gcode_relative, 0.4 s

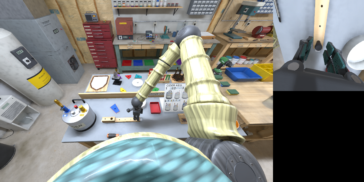R 488 -163 76, 0 0 -100, 87 -50 0, 45. Base. Head -20 48. Camera 125 -28 860, 63 -23 -74, -34 -94 0

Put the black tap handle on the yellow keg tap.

G91 G1 X0.5 Y-0.3 Z-18.0 A0.0 B0.2 C0.0 S16.5
